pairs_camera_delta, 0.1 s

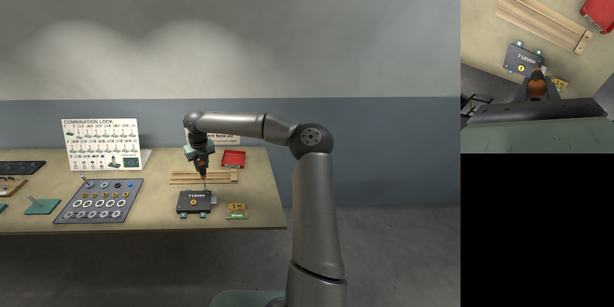R -121 56 732, -2 74 67, 87 -32 37, 31. Camera 750, 0 -76 -65

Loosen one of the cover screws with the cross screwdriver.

position x=-18 y=+5 z=-10 rotation rx=+0.2 ry=+18.4 rz=+16.0 grip=-8
